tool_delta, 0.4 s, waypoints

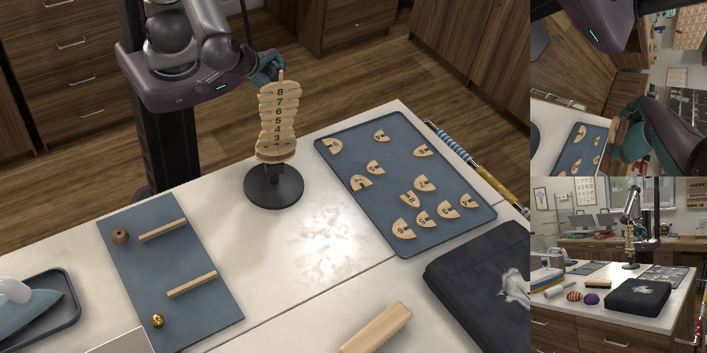R 53 878 1038, 70 71 -9, -1 15 99, 31, tips 14 16 124, 15 79 125, 7 45 63, -10 43 56, -22 42 51. Base. Camera 1950, 1 75 66, 100 -1 0

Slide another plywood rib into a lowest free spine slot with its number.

R583409428498495508485t501512499i502488499m500500500r500500500l501499501 B500500500
